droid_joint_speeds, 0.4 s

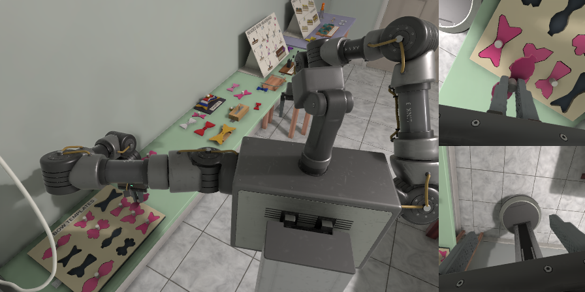R joints 149 -8 -132 98 -29 51 -157, 456 11 1310, 0 0 -100, 0 -100 0, 110. L joints 78 109 -99 125 -71 -8 106, 190 579 1016, -1 -1 -100, -2 100 -1, 13. Torso joints 882. Base. Camera -476 122 1953, 73 14 -66, 19 -98 0

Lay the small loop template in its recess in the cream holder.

[0.00, 0.00, 0.00, -0.01, 0.00, 0.01, 0.00, 0.00, -0.02, 0.54, -0.19, -0.29, 0.23, 0.13, -0.73, 1.00, -0.001, 0.000, 0.000, 0.000]
